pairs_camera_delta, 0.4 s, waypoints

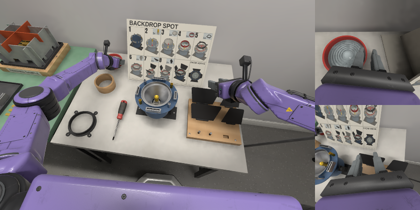R 229 -85 580, -18 -30 94, 97 -19 12, 34. L -221 -262 886, 29 -27 92, 92 33 -20, 24. Base. Head 4 59. Camera 1416, 0 -52 -86

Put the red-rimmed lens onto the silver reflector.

R: position x=+0 y=+0 z=+0 | L: position x=+0 y=+0 z=+0 rotation rx=+0.0 ry=-0.1 rz=-0.4 grip=-24 | base forward=+0 left=+0 turn_left=+0.0
